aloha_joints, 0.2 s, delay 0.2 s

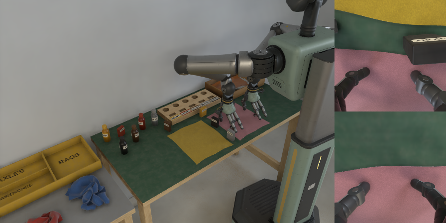R joints 85 0 -117 111 -66 -14 11, 319 32 22, -1 1 -100, -99 -14 1, 65, tips 0 -42 145, 23 102 129, 0 40 146, -23 101 131. L joints 85 49 -125 134 -62 -28 -3, 296 224 22, 0 0 -100, 99 14 0, 65, tips 0 42 145, 23 -101 131, 0 -40 146, -23 -102 129. Torso joints 776. Base. Camera -824 1104 1083, 75 -34 -57, -45 -89 -6
[1.492, 0.856, -2.180, 2.342, -1.090, -0.486, -0.047, 0.51, 0.000, 0.042, 0.145, 0.023, -0.101, 0.131, 0.000, -0.040, 0.146, -0.023, -0.102, 0.129, 1.486, 0.008, -2.036, 1.939, -1.151, -0.239, 0.187, 0.51, 0.000, -0.042, 0.145, 0.023, 0.102, 0.129, 0.000, 0.040, 0.146, -0.023, 0.101, 0.131, 0.776, 0.000, 0.000, 0.000]

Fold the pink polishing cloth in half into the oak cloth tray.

[1.488, 0.854, -2.180, 2.337, -1.086, -0.489, -0.050, 0.52, 0.000, 0.042, 0.145, 0.023, -0.103, 0.129, 0.000, -0.041, 0.146, -0.023, -0.102, 0.129, 1.480, 0.007, -2.041, 1.931, -1.146, -0.243, 0.180, 0.52, 0.000, -0.042, 0.145, 0.023, 0.102, 0.130, 0.000, 0.040, 0.146, -0.023, 0.104, 0.128, 0.776, 0.000, 0.000, 0.000]
